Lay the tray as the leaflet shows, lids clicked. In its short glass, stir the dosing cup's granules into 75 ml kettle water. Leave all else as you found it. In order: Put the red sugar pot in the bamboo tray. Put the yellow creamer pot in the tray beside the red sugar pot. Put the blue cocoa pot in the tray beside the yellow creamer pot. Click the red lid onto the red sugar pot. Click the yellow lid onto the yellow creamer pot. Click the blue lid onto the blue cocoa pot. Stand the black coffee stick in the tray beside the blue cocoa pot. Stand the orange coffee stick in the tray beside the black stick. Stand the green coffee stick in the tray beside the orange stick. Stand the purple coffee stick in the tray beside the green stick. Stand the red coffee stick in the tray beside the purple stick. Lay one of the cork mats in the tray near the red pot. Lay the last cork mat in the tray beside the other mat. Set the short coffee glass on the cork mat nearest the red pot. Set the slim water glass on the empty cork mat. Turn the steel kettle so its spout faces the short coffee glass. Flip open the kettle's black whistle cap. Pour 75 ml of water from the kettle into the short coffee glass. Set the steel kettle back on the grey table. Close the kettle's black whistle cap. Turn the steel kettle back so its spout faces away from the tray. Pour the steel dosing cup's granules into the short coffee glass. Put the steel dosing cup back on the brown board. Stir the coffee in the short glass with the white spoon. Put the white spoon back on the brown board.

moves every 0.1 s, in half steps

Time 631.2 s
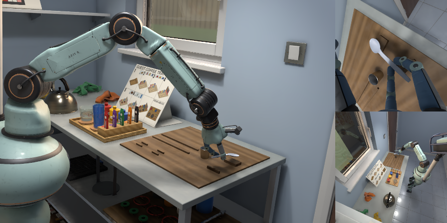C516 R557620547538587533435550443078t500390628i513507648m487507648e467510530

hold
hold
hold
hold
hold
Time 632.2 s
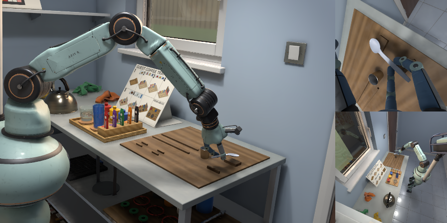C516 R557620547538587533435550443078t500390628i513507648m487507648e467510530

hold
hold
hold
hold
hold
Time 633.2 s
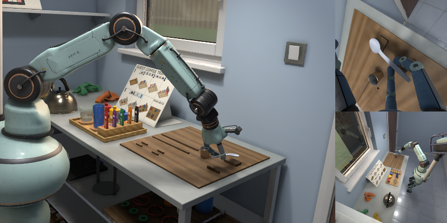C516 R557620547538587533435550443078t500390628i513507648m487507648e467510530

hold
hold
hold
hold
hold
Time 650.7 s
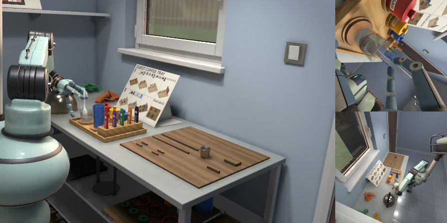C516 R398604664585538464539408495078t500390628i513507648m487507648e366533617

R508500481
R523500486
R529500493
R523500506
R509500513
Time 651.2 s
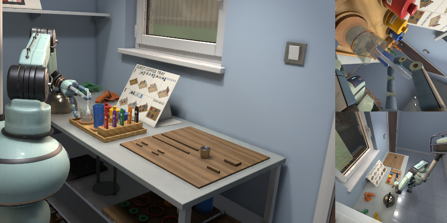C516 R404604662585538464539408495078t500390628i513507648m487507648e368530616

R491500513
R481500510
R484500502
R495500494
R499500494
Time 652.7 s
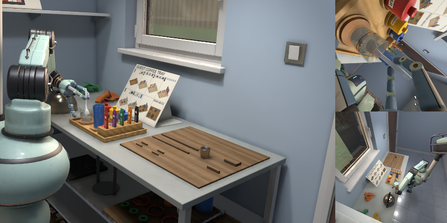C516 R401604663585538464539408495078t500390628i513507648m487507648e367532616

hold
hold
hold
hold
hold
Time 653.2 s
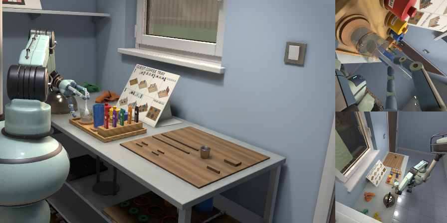C516 R401604663585538464539408495078t500390628i513507648m487507648e367532616

hold
hold
hold
hold
hold
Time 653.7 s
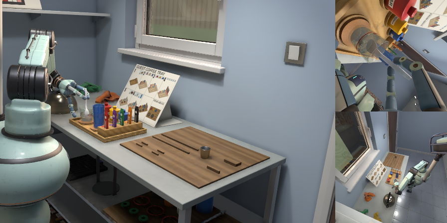C516 R401604663585538464539408495078t500390628i513507648m487507648e367532616

hold
hold
hold
hold
hold
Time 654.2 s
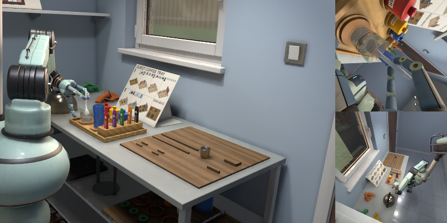C516 R401604663585538464539408495078t500390628i513507648m487507648e367532616

hold
hold
hold
hold
hold
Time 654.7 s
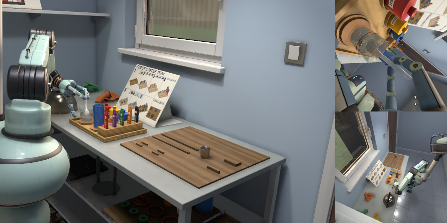C516 R401604663585538464539408495078t500390628i513507648m487507648e367532616

hold
hold
hold
hold
hold
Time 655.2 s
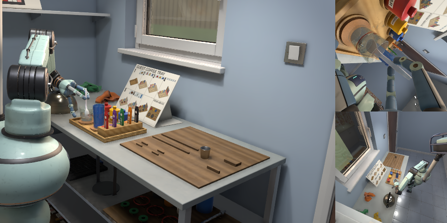C516 R401604663585538464539408495078t500390628i513507648m487507648e367532616

hold
hold
hold
hold
hold
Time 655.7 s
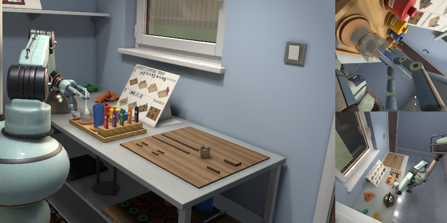C516 R401604663585538464539408495078t500390628i513507648m487507648e367532616

hold
hold
hold
hold
hold
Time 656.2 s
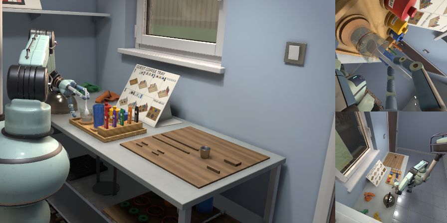C516 R401604663585538464539408495078t500390628i513507648m487507648e367532616

hold
hold
hold
hold
hold
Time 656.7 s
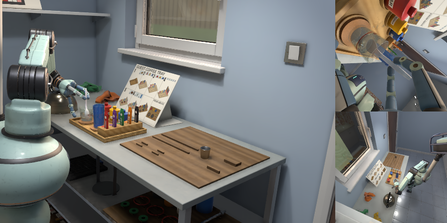C516 R401604663585538464539408495078t500390628i513507648m487507648e367532616

hold
hold
hold
hold
hold
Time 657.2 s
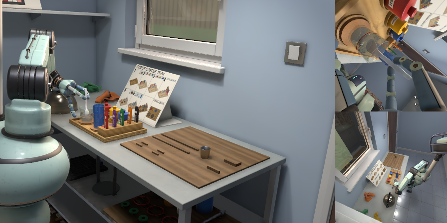C516 R401604663585538464539408495078t500390628i513507648m487507648e367532616

hold
hold
hold
hold
hold
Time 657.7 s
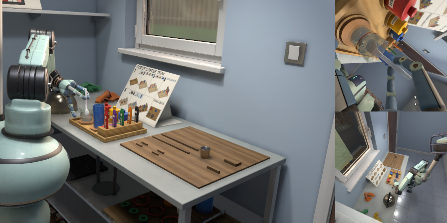C516 R401604663585538464539408495078t500390628i513507648m487507648e367532616

hold
hold
hold
hold
hold
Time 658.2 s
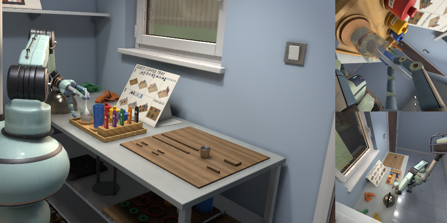C516 R401604663585538464539408495078t500390628i513507648m487507648e367532616

hold
hold
hold
hold
hold
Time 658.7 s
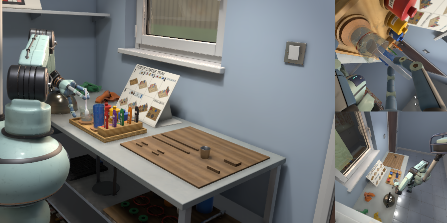C516 R401604663585538464539408495078t500390628i513507648m487507648e367532616

hold
hold
hold
hold
hold
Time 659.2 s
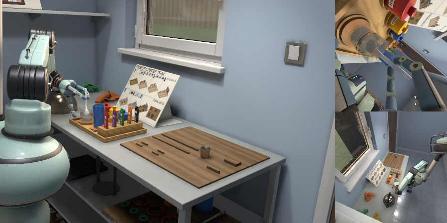C516 R401604663585538464539408495078t500390628i513507648m487507648e367532616

hold
R502488500
R502476500
R502472500
R500472500
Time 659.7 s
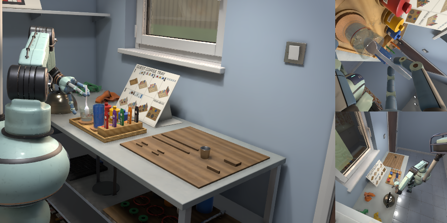C516 R401600663585538464539408495078t500390628i513507648m487507648e367529616

R500472500
R500468500
R502458500
R502448500
R500444500
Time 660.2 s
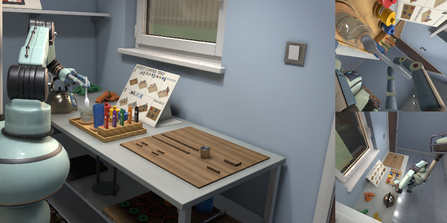C516 R402589663585538464539408495078t500390628i513507648m487507648e368522613

R500440500500504502500
R508416497507516509500
R521396488516530517500
R553422463524534518500
R585464440527534513500
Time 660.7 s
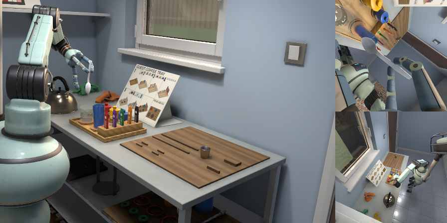C516 R409568657571553454546415474078t500390628i513507648m487507648e376508607

R602486428529534511500
R601496426527532511500
R601498424527530511500
R603498424527530511500
R603496424527530509500
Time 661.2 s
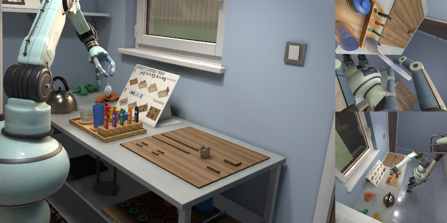C516 R437567636551572452541431440078t500390628i513507648m487507648e396488590

R601498426527530509500
R601498426527532511500
R603498424527532511500
R603498422529530509500
R603498422527530509500
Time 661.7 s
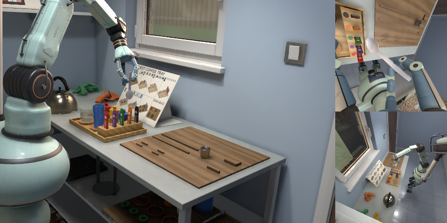C516 R464567616530587461526454415078t500390628i513507648m487507648e409478571

R603498424527530509500
R603498426527530509500
R601498424527530509500
R601500422527530509500
R601506424527530509500
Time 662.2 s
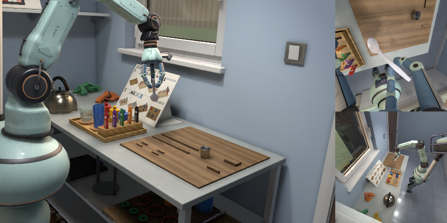C516 R492567595511597480502479402078t500390628i513507648m487507648e420476558

R599516426527530509500
R599530424528532503500
R595542427528532495500
R586554431527532491500
R582566436527532489500
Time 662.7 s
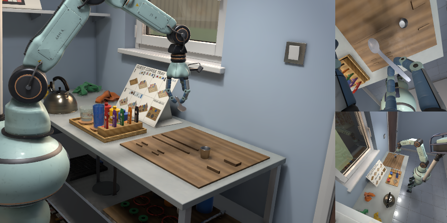C516 R518578576509600504472506404078t500390628i513507648m487507648e435481549

R580572438525532488500
R579576440525532488500
R578578438527532487500
R578578438527532487500
R577578440525532488500
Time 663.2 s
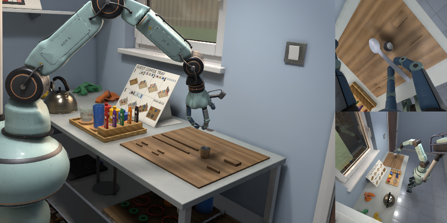C516 R540598559523595523447532421078t500390628i513507648m487507648e451491540

R577578442525532488500
R579578442527534487500
R571572445525530488500
R545548466515518491500
hold
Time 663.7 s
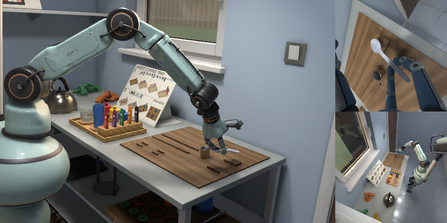C516 R558614545538586533435550444078t500390628i513507648m487507648e465507530

R499500506500502498500
hold
hold
R500502502
hold
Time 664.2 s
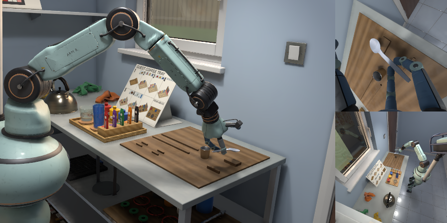C516 R557614546538586533434550444078t500390628i513507648m487507648e465506530

R498502504
hold
hold
R500500502
hold
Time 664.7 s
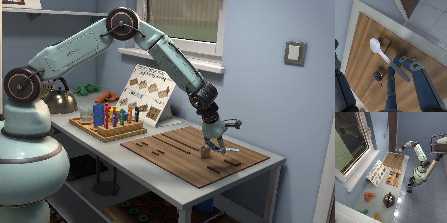C516 R557615547538586533434550444078t500390628i513507648m487507648e465506530

hold
hold
hold
hold
hold
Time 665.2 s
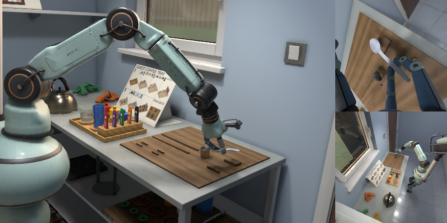C516 R557614547538586533434550444078t500390628i513507648m487507648e465506530

hold
hold
hold
hold
hold
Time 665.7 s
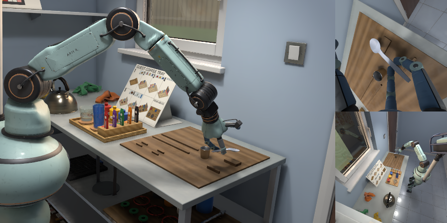C516 R557614547538586533434550444078t500390628i513507648m487507648e465506530

hold
hold
hold
hold
hold
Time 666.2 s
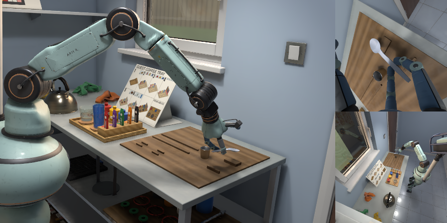C516 R557614547538586533434550444078t500390628i513507648m487507648e465506530

hold
hold
hold
hold
R504524502500498502500
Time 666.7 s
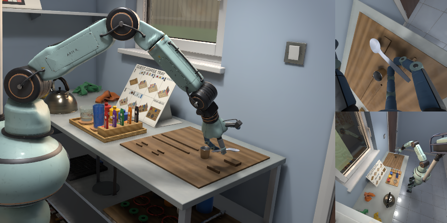C516 R557615547538586533435550444078t500390628i513507648m487507648e465506530

R506544501
R504542502
R502528502
R498520500
R498520498
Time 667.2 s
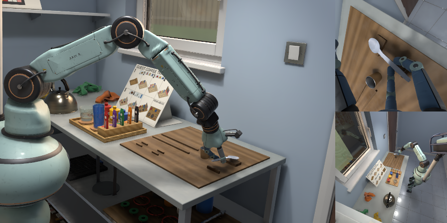C516 R558624547537587533434550443078t500390628i513507648m487507648e469513530

R498518496
R498518498
R498518500
R500516500
R500510498
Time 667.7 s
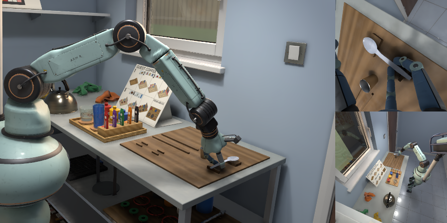C516 R557629547537587533434550443078t500390628i513507648m487507648e471515530

hold
R500500500
hold
hold
hold
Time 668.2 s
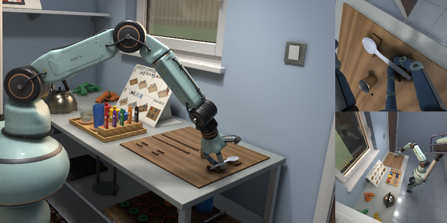C516 R557629547537587533434550443077t500390628i513507648m487507648e471516530

hold
R500498498
hold
hold
hold
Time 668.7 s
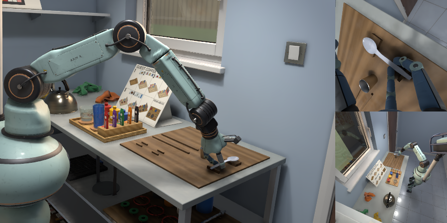C516 R557629546537587533434550443077t500390628i513507648m487507648e471515530

hold
hold
hold
hold
Rt500525516i497499499m503499499
